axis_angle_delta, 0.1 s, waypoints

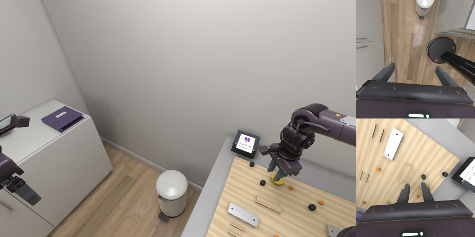R 360 -500 155, 0 0 -100, 98 -21 0, 31. L 453 271 351, 0 0 -100, -71 -70 1, 110. Base. Camera 136 -28 740, 73 -25 -64, -32 -95 0

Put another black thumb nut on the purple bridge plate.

right position: 0.0 0.0 0.0; rotation: 0.15 -0.23 -0.96 0.6
left position: 0.0 0.0 0.0; rotation: 0.82 0.31 0.48 0.3
base: 0.1 0.2 2.2
